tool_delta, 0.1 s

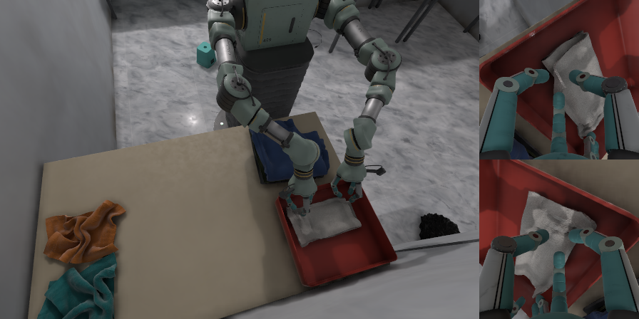R 262 825 217, 14 85 -51, -6 52 85, 32, tips 0 -24 147, 21 12 147, -21 12 147. L 443 824 268, 15 85 -51, 23 -53 -81, 33, tips 0 24 146, 21 -12 147, -21 -13 146. Base. Camera 897, 4 90 44, 100 -5 0

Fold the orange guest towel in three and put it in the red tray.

R500488464500500500499t500500500i500500500m500500500 L502511465t500500500i500501500m499500500 B500500500
